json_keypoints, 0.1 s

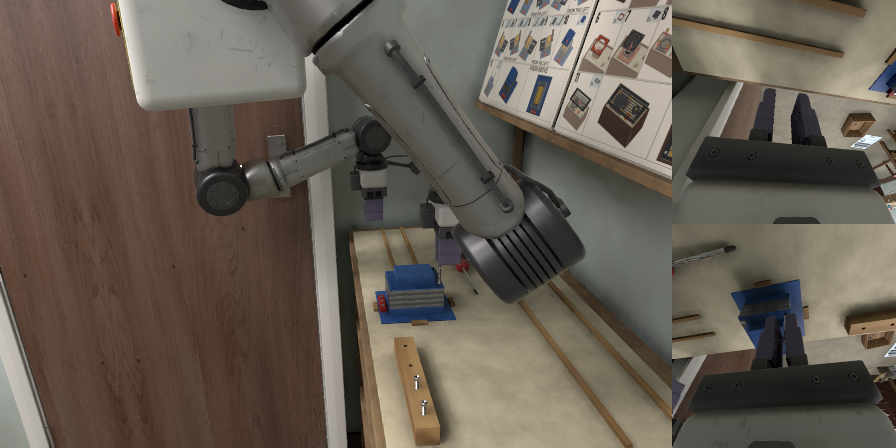R 362 10 121, 0 0 -100, -32 -95 0, 8. L 343 292 117, 0 0 -100, -31 -95 0, 22. Base. Camera -71 -700 489, 29 89 -34, 94 -33 -5
{"right": {"points": [362.4, 10.0, 241.5, 366.9, 23.6, 121.5, 357.9, -3.0, 121.4]}, "left": {"points": [343.0, 292.2, 237.0, 336.7, 272.5, 116.9, 349.7, 312.3, 117.0]}, "base": [0.0, 0.0, 0.000]}

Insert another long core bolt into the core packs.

{"right": {"points": [361.3, 10.1, 238.3, 365.6, 23.2, 118.3, 356.9, -2.5, 118.3]}, "left": {"points": [343.2, 292.2, 237.1, 336.9, 272.6, 117.0, 349.9, 312.4, 117.1]}, "base": [0.1, 0.2, 0.000]}
